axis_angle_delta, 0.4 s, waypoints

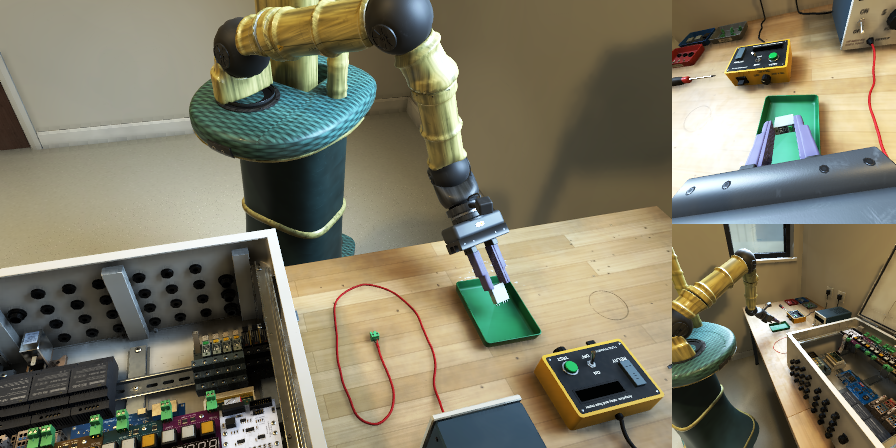R 131 612 73, 43 69 -59, 85 -53 -1, 28. Camera 797 639 746, -64 -36 -68, -51 86 3

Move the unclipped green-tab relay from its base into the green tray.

position: 0.3 0.2 -2.7; rotation: 0.00 -0.20 -0.98 0.9; gripper: 0.0
